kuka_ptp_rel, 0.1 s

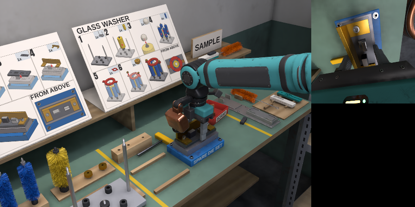R joints -2 6 103 0 71 -90, 701 23 71, 0 0 -100, -100 -4 0, 56. Camera 18 713 749, 69 -53 -50, -62 -78 -4

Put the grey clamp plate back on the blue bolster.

PTP_REL {A1 0.00, A2 0.00, A3 0.07, A4 0.00, A5 -0.08, A6 0.00}
GRIP(45.6)
